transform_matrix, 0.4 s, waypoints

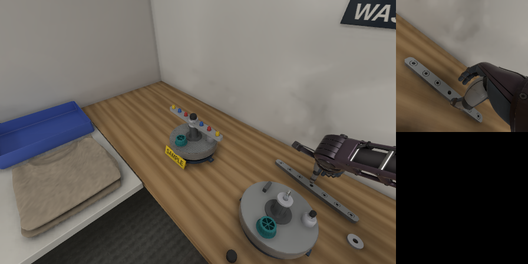R 623 -98 71, -1 0 -100, 92 -39 -1, 41, tips 13 13 104, 20 66 105, 5 66 105, -8 33 56, -18 33 50. Base. Camera 125 43 539, 66 40 -63, 52 -85 0
matrix: 0.391 0.920 -0.007 0.623 0.920 -0.391 0.004 -0.098 0.001 -0.008 -1.000 0.071; gripper: 0.041; thumb: 0.013 0.013 0.104; index: 0.020 0.066 0.105; middle: 0.005 0.066 0.105; ring: -0.008 0.033 0.056; little: -0.018 0.033 0.050
base: 0.000 0.000 0.000

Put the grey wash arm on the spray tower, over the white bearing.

matrix: 0.417 0.909 0.004 0.630 0.909 -0.417 0.002 -0.102 0.004 0.003 -1.000 0.043; thumb: 0.013 0.012 0.105
